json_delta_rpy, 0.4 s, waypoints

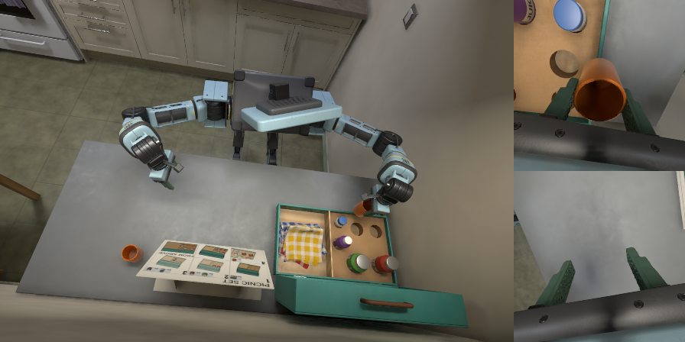R 460 -388 184, 3 24 -97, 99 -16 -1, 72. L 548 418 154, -1 0 -100, -98 18 1, 57. Base. Camera 858 -191 1111, -43 13 -90, 1 99 13

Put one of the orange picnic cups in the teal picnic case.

{"right": {"position": {"x": -0.1, "y": 0.0, "z": 0.1}}, "left": {"position": {"x": 77.0, "y": 86.7, "z": -14.6}, "rotation": {"roll": 0.7, "pitch": -0.3, "yaw": -3.6}, "grip": 0.49}, "base": {"forward": 0.0, "left": -0.1, "turn_left": 0.0}}
